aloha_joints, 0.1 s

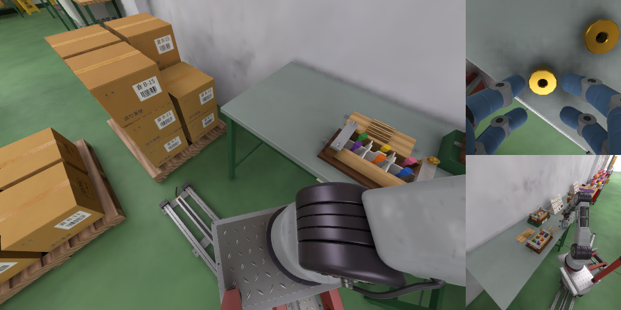R joints 112 39 102 -11 37 -4, 52 -518 23, -12 2 -99, -16 -99 0, 33, tips 19 -24 146, 18 25 147, -18 24 147, -18 -25 146. Torso joints 381. Base. Camera 292 175 519, 54 -12 -83, -21 -98 0
[1.953, 0.687, 1.788, -0.198, 0.650, -0.062, 0.26, 0.019, -0.024, 0.146, 0.018, 0.025, 0.147, -0.018, 0.024, 0.147, -0.018, -0.025, 0.146, 0.381, 0.000, 0.000, 0.000]

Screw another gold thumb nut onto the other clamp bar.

[1.951, 0.697, 1.789, -0.202, 0.639, -0.063, 0.08, 0.019, -0.017, 0.146, 0.018, 0.016, 0.146, -0.018, 0.015, 0.146, -0.018, -0.017, 0.146, 0.381, 0.000, 0.000, 0.000]
